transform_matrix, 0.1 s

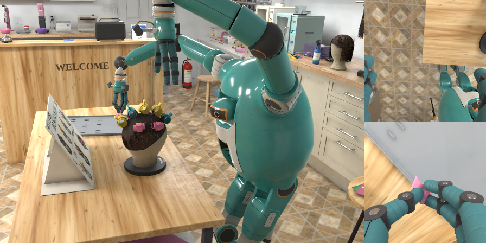R 471 -553 120, 9 10 -99, -72 -68 -14, 0, tips 0 -10 145, 12 6 146, -12 4 146. L 467 315 496, 0 0 -100, 0 -100 0, 126, tips 0 75 145, 12 -74 147, -12 -74 147. Base. Camera 727 1298 722, -29 -90 -34, -95 30 2
right matrix: 0.685 -0.723 0.088 0.471 -0.728 -0.677 0.105 -0.553 -0.016 -0.135 -0.991 0.120; gripper: 0.000; thumb: 0.000 -0.010 0.145; index: 0.012 0.006 0.146; middle: -0.012 0.004 0.146
left matrix: 1.000 0.001 -0.001 0.467 0.001 -1.000 0.002 0.315 -0.001 -0.002 -1.000 0.496; gripper: 0.126; thumb: 0.000 0.075 0.145; index: 0.012 -0.074 0.147; middle: -0.012 -0.074 0.147
base: 0.000 0.000 0.000

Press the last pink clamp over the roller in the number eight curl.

right matrix: 0.758 -0.633 0.157 0.461 -0.652 -0.729 0.210 -0.513 -0.018 -0.262 -0.965 0.130; thumb: 0.000 -0.002 0.141; index: 0.012 0.000 0.143; middle: -0.012 -0.003 0.143
left matrix: 1.000 0.001 -0.001 0.468 0.001 -1.000 0.003 0.315 -0.001 -0.003 -1.000 0.496
